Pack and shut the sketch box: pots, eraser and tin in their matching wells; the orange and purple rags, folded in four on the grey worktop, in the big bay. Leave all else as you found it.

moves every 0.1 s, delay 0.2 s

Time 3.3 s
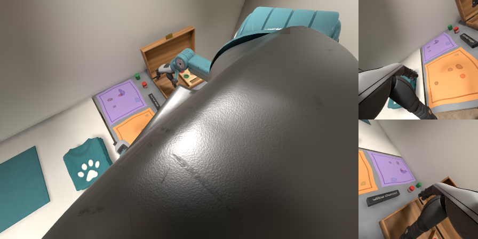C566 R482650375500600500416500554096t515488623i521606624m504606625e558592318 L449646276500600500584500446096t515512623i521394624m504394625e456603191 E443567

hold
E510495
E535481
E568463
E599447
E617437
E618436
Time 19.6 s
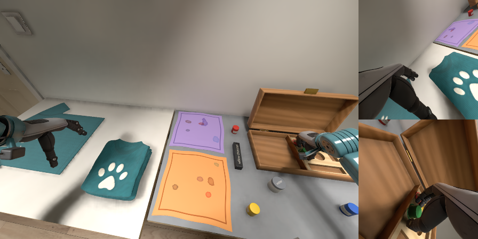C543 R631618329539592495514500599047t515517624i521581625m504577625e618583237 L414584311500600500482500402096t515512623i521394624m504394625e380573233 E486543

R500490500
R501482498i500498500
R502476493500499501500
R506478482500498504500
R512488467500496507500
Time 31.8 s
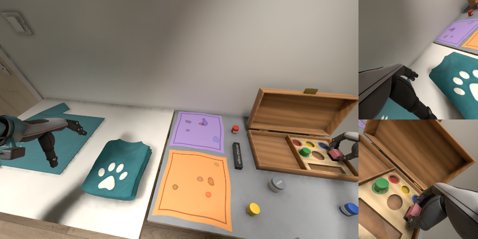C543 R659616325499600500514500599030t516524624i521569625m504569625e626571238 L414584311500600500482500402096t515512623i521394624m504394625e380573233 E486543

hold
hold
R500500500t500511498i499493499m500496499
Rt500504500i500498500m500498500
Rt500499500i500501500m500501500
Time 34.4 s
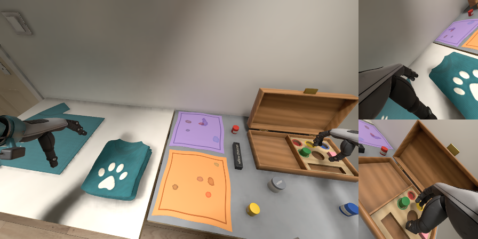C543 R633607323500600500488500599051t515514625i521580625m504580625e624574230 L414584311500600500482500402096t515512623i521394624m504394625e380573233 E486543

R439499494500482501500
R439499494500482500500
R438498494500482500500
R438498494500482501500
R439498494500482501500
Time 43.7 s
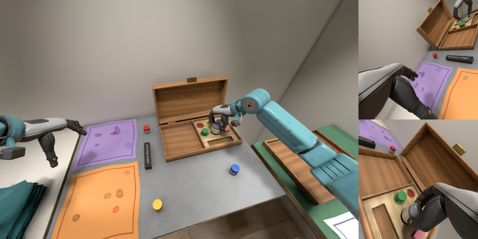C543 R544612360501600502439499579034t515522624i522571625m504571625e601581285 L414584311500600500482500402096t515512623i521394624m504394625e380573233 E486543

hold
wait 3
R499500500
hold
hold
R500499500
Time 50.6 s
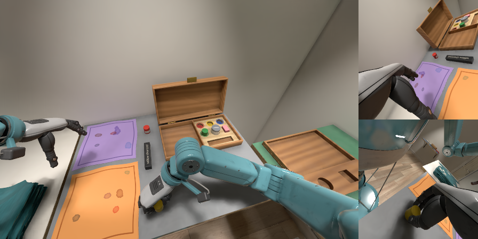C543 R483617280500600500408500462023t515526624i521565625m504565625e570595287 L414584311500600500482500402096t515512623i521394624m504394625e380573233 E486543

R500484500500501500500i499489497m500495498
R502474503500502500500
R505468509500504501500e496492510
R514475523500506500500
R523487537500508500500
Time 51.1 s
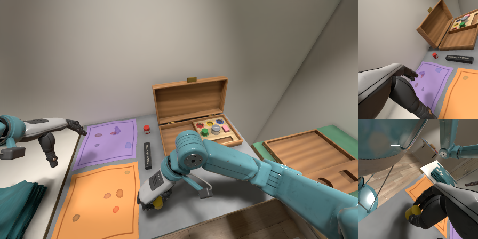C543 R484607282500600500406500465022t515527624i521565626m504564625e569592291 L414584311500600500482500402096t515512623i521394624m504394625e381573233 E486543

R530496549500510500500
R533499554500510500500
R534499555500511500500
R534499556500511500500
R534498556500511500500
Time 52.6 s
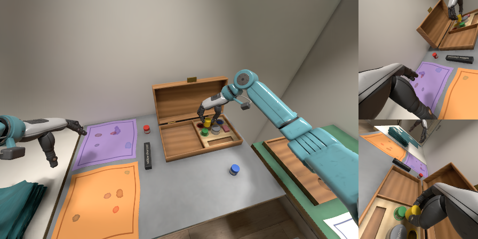C543 R535602366499600499402500520022t515527624i521565626m504564625e588570302 L414584311500600500482500402096t515512623i521394624m504394625e380573233 E486543

R508510514
R502508505
hold
hold
hold
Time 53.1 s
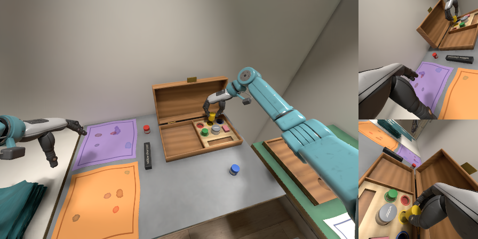C543 R540606374499600500403499525022t515527624i521565626m504564625e585568304 L414584311500600500482500402096t515512623i521394624m504394625e380573233 E486543

R500508499498501499500
R500515499497501500500
R499518500498500500500
R500517500
R500515500
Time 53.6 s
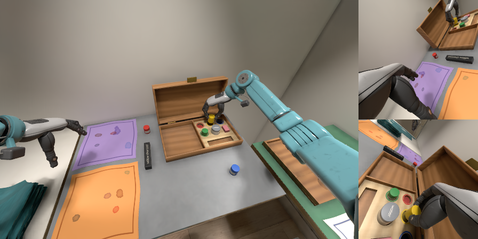C543 R540611373500600497403500526022t515527624i521565626m504564625e583569304 L414584311500600500482500402096t515512623i521394624m504394625e380573233 E486543

R500512500
R500507500
hold
hold
Rt500512497i500492498m500497499
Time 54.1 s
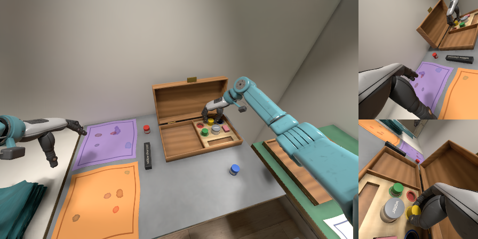C543 R540616373500600497403501526022t515527624i521565626m504564625e582571304 L414584311500600500482500402096t515512623i521394624m504394625e380573233 E486543

R500500500t500504499i500497499m500499500
Rt500499500i500501500m500501500
Rt500499500i500501500m500501500
Rt500498500i500502500m500502500
Rt500498500i500502500m500502500
Rt501495500i500506500m500506500
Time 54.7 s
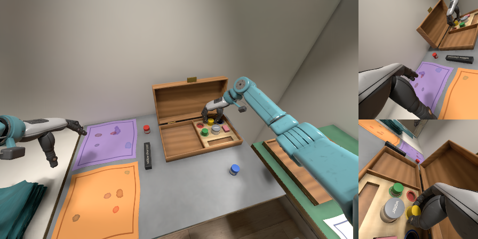C543 R540616373500600497403501526026t515525625i521567626m504566626e582571304 L414584311500600500482500402096t515512623i521394624m504394625e380573233 E486543

Rt500493500i500508500m500509500
Rt500494500
hold
hold
hold
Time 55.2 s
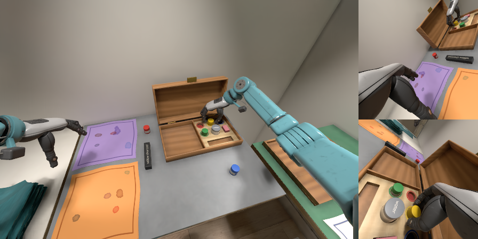C543 R540616373500600497403501526042t515518625i521575626m504575626e582571304 L414584311500600500482500402096t515512623i521394624m504394625e380573233 E486543

R500499500
R500493500
R499485499
R496478496500502500500
R491474492500504500500
R480480481500508500500
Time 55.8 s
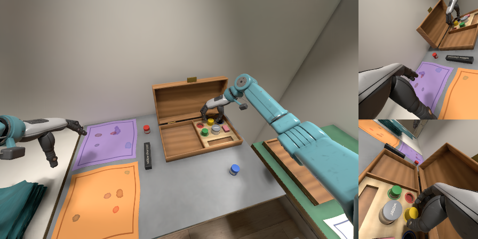C543 R539610373500600498404501527043t515518625i521576626m504576626e584570304 L414584311500600500482500402096t515512623i521394624m504394625e380573233 E486543

R468488469500512500500
R460492461500516500500
R455491460500518500500
R450491464500518501500
R446491470500519501500
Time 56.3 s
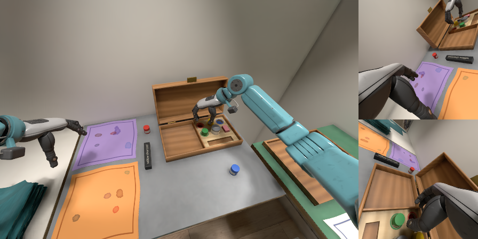C543 R522603357501600498413501549043t515518625i521576626m504576626e589576297 L414584311500600500482500402096t515512623i521394624m504394625e380573233 E486543

R443491482500520500500
R440490494500519500500
R439491505500518500500
R440491514500518500500
R442491521501517500500
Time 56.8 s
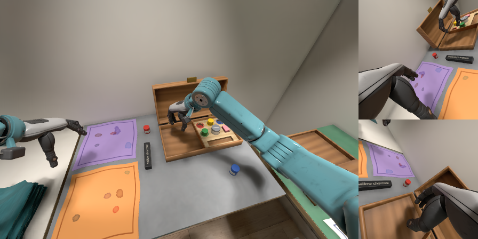C543 R492598350500600498434501576043t515518625i521576626m504576626e567579302 L414584311500600500482500402096t515512623i521394624m504394625e381573233 E486543

R444493524501516500500
R449499523501515500500
R456507520501514500500e452475499
R470522514501509500500e471482499
R484533509e489492500
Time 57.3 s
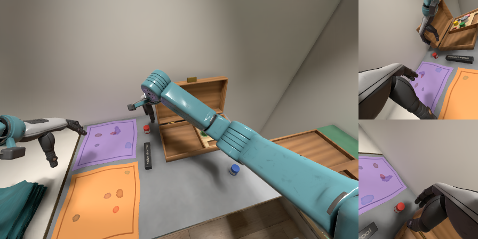C543 R464597360501600499459502591043t515518625i521576626m504576626e535568305 L414584311500600500482500402096t515512623i521394624m504394625e381573233 E486543

R495532505e500499501
R499522502e504500502
R501511501e503500501
Re502500500
hold
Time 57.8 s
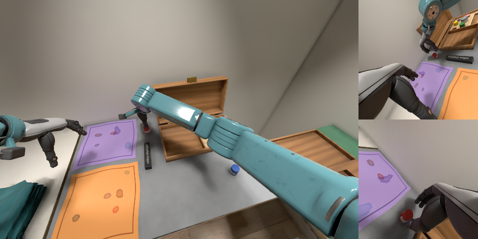C543 R459609363501600500462501592043t515518625i521576626m504576626e532565305 L414584311500600500482500402096t515512623i521394624m504394625e380573233 E486543

hold
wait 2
R500504500t500499500i500501500m501501500
R499509500e501500501
R499515500e502499501
R500518501e502499501
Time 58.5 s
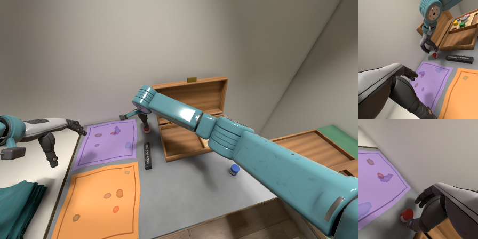C543 R459610363500600499462501592044t515517625i521576626m504576626e533566305 L414584311500600500482500402096t515512623i521394624m504394625e380574233 E486543

R500515500501500501500e501500500
R500510500e501500500
R500505500
hold
hold
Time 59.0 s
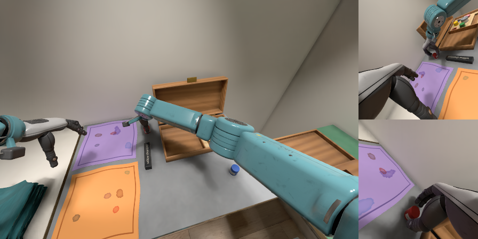C543 R459617363500600500462500592045t515517625i521577626m504577626e533566306 L414584311500600500482500402096t515512623i521394624m504394625e380574233 E486543

hold
Rt500504500i500496500m500497500
Rt500509500i500491500m500491500
Rt500513500i500487500m500487500
Rt500512500i500487500m500487500
Rt500510500i500493500m500494500
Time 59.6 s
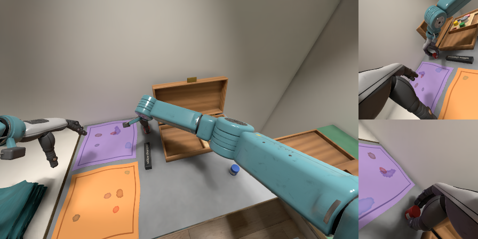C543 R459617363500600500462500592029t515525625i521568626m505569626e533566305 L414584311500600500482500402096t515512623i521394624m504394625e380573233 E486543

Rt501503499i500496499m500499499
Rt501510497i499493497m500498498
Rt502516495i499489496m500495497
R500499500t502517495i499489496
R500492500500501500500
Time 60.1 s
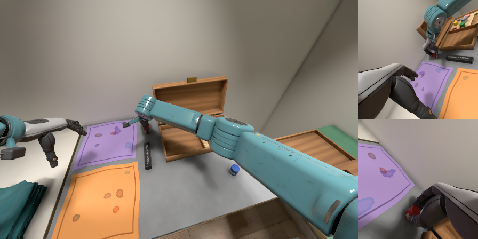C543 R459617363500600500462500592023t515527625i521565626m504565625e533566305 L414584311500600500482500402096t515512623i521394624m504394625e380574233 E486543

R501484500500502500500
R503474498500503500500
R509468495500505500500
R523475487500508500500
R538488479499512500500
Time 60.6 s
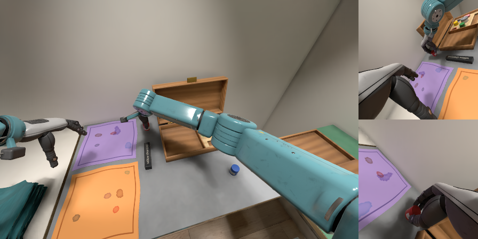C543 R461607362500600501466499594022t515527625i521565626m504565625e536563308 L414584311500600500482500402096t515512623i521394624m504394625e381573233 E486543

R549496473499515500500e545513504
R555498471499517499500e547512501
R560499475499519499500e546511497
R562499483499521499500e544509495
R562499498499522499500e539505495
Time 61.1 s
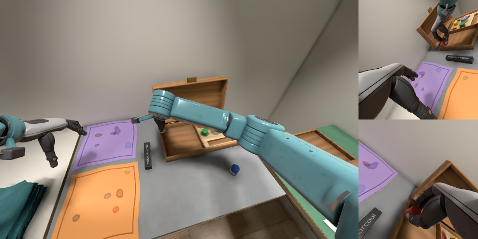C543 R486603349499600500493500600022t515527625i521565626m504565625e559569309 L414584311500600500482500402096t515512623i521394624m504394625e381573233 E486543

R560499515499524499500e532501495
R554499532500524500500e523495498
R548499541500523500500
R541500542500520499500
R533501537500517499500
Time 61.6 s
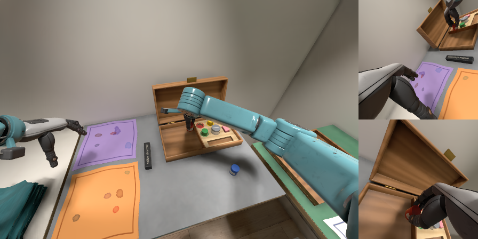C543 R516603359499600500535500594022t515527625i521565626m504565625e574569307 L414584311500600500482500402096t515512623i521394624m504394625e380574233 E486543

R521505525500511500500
R510510512
R504508504501501499500
hold
hold
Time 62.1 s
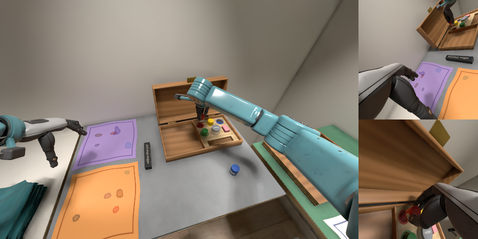C543 R526606370500600500550500587022t515527625i521565626m504565625e574568308 L414584311500600500482500402096t515512623i521394624m504394625e380573233 E486543

R499500500
R499501500500500501500
R500504500498500503500
R501509501497500505500
R502516502496500506500
R502520502496500507500
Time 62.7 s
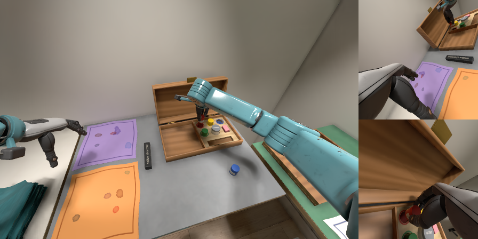C543 R526607370497600499550503586022t515527625i521565626m504565625e575569307 L414584311500600500482500402096t515512623i521394624m504394625e381573233 E486543

R501519501497499505500
R500514500t501516495
R500511499500500500500
R500509500
R500506500
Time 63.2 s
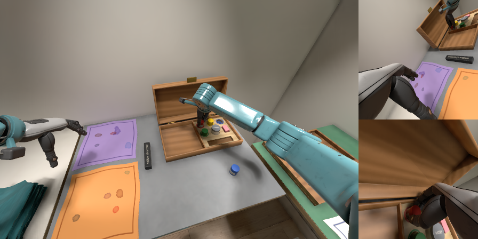C543 R527615371490599494549511586022t515528624i521565626m504565625e576572305 L414584311500600500482500402096t515512623i521394624m504394625e380573233 E486543

hold
hold
R500503499t501509498i500495499m500499500
R499500500t500501500i500501500m500501500
R499500500500500501500t500499500
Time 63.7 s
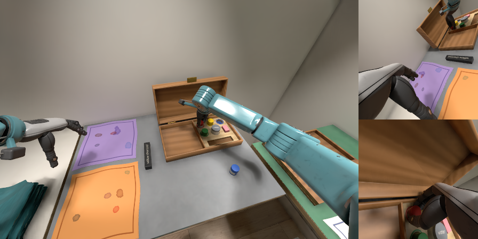C543 R526616371490599494549510586022t514526624i521564625m504564624e575572305 L414584311500600500482500402096t515512623i521394624m504394625e381574233 E486543

R500499500t500499500i500501500m500502500
R501496500500500500500t500498500i500502500m500502500e502495502
R501491499t500498500i500503500m500503500
R501481498500499500500t500496500i500504500m500503500
R502474494500497500500t501498500i500504500m500503500
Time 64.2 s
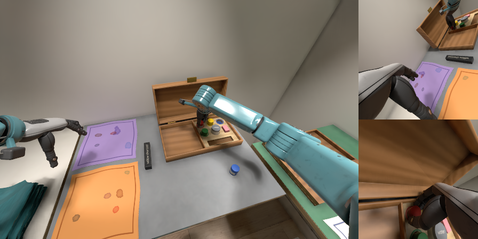C543 R526615371489599494549510586028t514524625i522567625m504567625e576571306 L414584311500600500482500402096t515512623i521394624m504394625e380573233 E486543

R505479487500489500500
R509489480501480500500m500502501
R512496473502473500500
R513498469502469500500
R514499467502468500500t500501500e547490477
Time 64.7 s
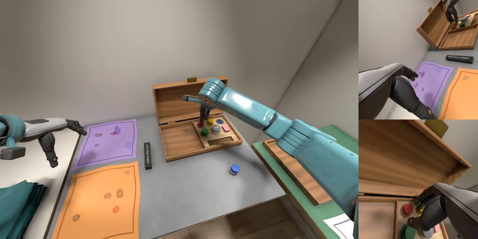C543 R529606364491599494530509595034t515522625i522571625m504571625e589569302 L414584311500600500482500402096t515512623i521394624m504394625e381574233 E486543

R515499466501469500500
R515499466501469500500
R514498466502468500500
R514499466502468500500
R515499466501469500500
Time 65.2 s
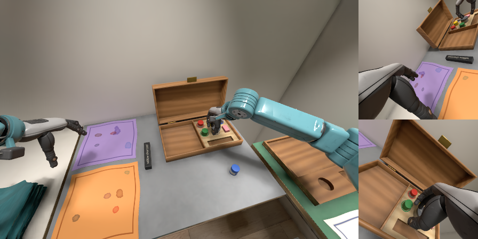C543 R537605346495600494473505596034t515522625i522571625m504571626e612562288 L414584311500600500482500402096t515512623i521394624m504394625e380573233 E486543

R515499467501469500500
R515499467501468500500
R515499467502468500500
R515499467502469500500
R515499467501469500500
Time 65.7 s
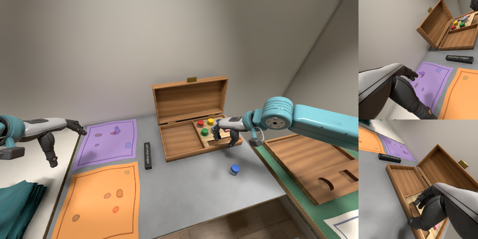C543 R545604328499600496424502565034t515522625i522571625m504571626e626548275 L414584311500600500482500402096t515512623i521394624m504394625e380573233 E486543

R514499468501470500500
R511503474501474500500
R508508481501481500500
R505512490500489500500
R503514495
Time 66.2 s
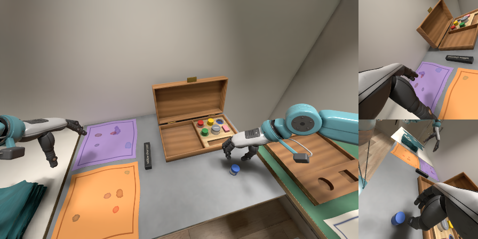C543 R552605312500600500402500519034t515522625i522571625m504571626e630539267 L414584311500600500482500402096t515512623i521394624m504394625e380573233 E486543

R501510498
hold
R500500501
hold
Rt500497500i500502500m500502500
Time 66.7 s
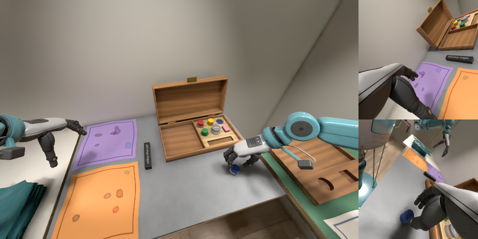C543 R553609310500600500401501513034t515522625i522571625m504571626e630540267 L414584311500600500482500402096t515512623i521394624m504394625e380573233 E486543

R501504500t500494500i500506500m500506500
R501509500
R501515500500500501500
R501518501
R500515500
R500510500
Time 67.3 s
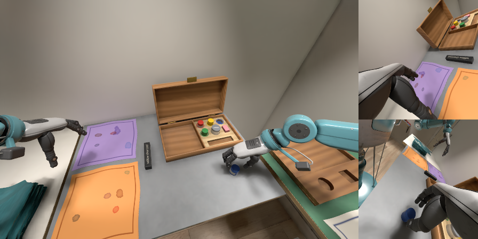C543 R553613310500600500401500513045t515517625i522577625m504577626e629542268 L414584311500600500482500402096t515512623i521394624m504394625e380573233 E486543

R500505500
hold
hold
hold
Rt500508500i499494500m500494500
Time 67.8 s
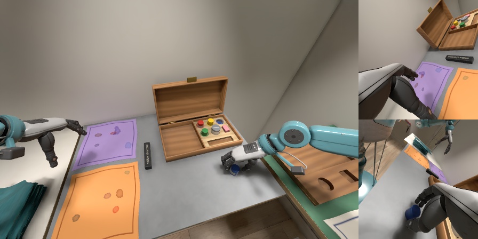C543 R553617311500600500401500513045t515517624i522577625m504577626e629544268 L414584311500600500482500402096t515512623i521394624m504394625e380573233 E486543

Rt500513500i499489500m500488500
Rt500513500i500488500m500487500
Rt500511500i500488500m500488500
Rt501503499i500498499m500499499
Rt501510497i500496498m500500498
Rt502516495i499492497m500498498
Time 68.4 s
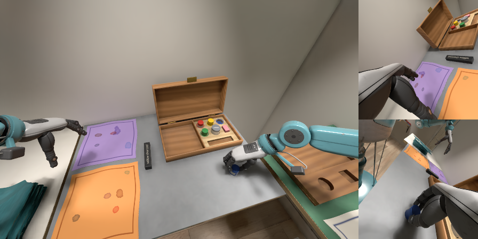C543 R553617311500600500401500513024t515527625i521566626m504565626e629543268 L414584311500600500482500402096t515512623i521394624m504394625e380573233 E486543

Rm500497498
R500496500t501515496i499488497m500494498
R500489500
R500478502500501500500
R500469506m501495499
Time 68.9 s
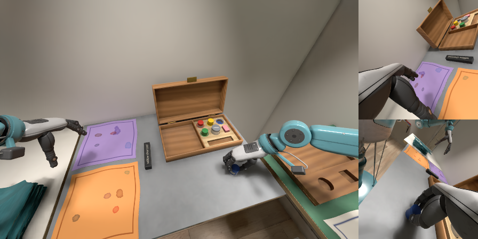C543 R553615311500600500401500513022t515529624i521567625m503565625e629543268 L414584311500600500482500402096t515512623i521394624m504394625e380573233 E486543

R500471518500503500500
R500481535500505500500
R500491551500506500500
R500496560500506500500e481527531
R500498564500507500500
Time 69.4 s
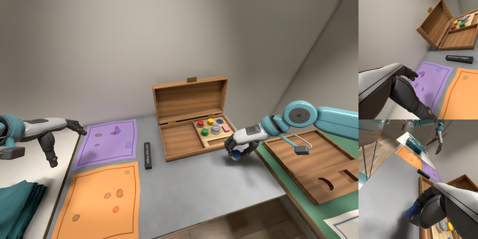C543 R553604325500600500402500519022t515529624i521567625m504565625e627546272 L414584311500600500482500402096t515512623i521394624m504394625e380573233 E486543

R500498565501507499500
R500499565501507499500
R500498566501507500500
R500498562501507500500
R500500556501507499500
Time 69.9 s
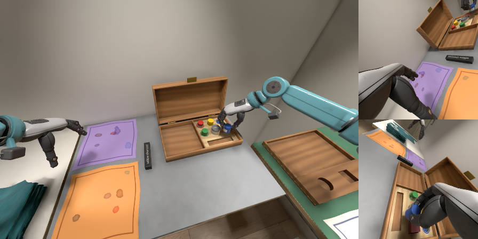C543 R553603359499600499405499531022t515529624i521567625m504565625e610557292 L414584311500600500482500402096t515512623i521394624m504394625e380573233 E486543

R500504542501505499500
R500509524501503499500
R501510511
hold
hold
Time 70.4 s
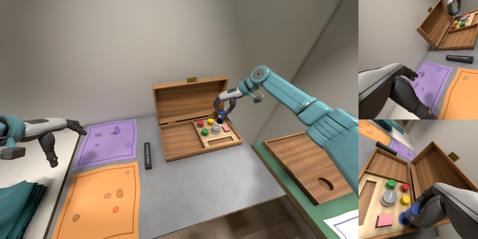C543 R553605377500600499408500538022t515529624i521567625m504565625e595558303 L414584311500600500482500402096t515512623i521394624m504394625e380573233 E486543

hold
R501505500
R502510500500500501500
R501515499
R501517499499500501500e498503500
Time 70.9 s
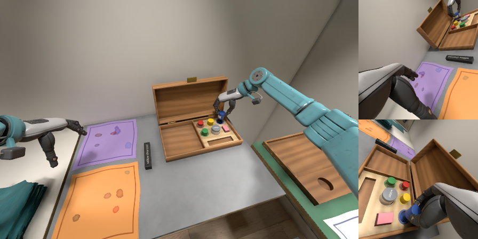C543 R553608377499600500408499538022t515529624i521567625m504565625e595559303 L414584311500600500482500402096t515512623i521394624m504394625e380573233 E486543

R501516500
R500512501
R500510500
R500507500
R500504500
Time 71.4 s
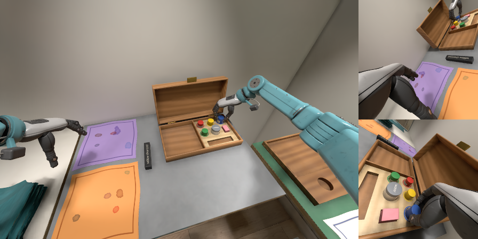C543 R554615377498600499408499538022t515529624i521567625m504565625e594562303 L414584311500600500482500402096t515512623i521394624m504394625e380573233 E486543

hold
hold
Rt501512497i500492498m500497499
Rt500504499i500497499m500499499
R500500500t500499500i500501500m500501500
Rt500499500i500501500m500501500
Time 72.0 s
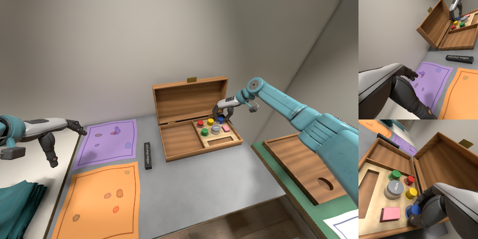C543 R554616377498600499408499538022t515529624i521567625m504565625e593562303 L414584311500600500482500402096t515512623i521394624m504394625e380574233 E486543

Rt500498500i500502500m500502500
Rt500498500i500502500m500503500
Rt500495500i500504500m500505500
hold
Ri500501500m500502500
Ri500499500
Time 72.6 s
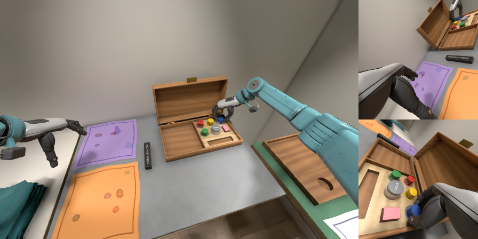C543 R554616377498600499408499538032t515524625i521572625m504571625e593562303 L414584311500600500482500402096t515512623i521394624m504394625e380574233 E486543

R500499500
R500495500
R500488500
R500479500
R500473500
R501476500
